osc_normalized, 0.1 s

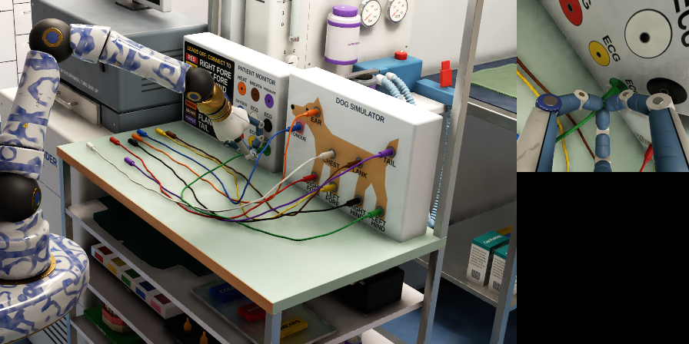R 637 -71 58, 65 -2 -76, 36 -87 33, 5, tips 0 -9 134, 9 6 132, -10 6 134. Base. Camera -543 -1580 842, 57 72 -40, 80 -60 5

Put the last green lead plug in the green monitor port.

[0.000, 0.001, -0.003, 0.004, -0.025, 0.000, 0.90, 0.000, -0.010, 0.002, 0.000, 0.000, 0.000, -0.006, 0.006, 0.003, 0.000, 0.000, 0.000]
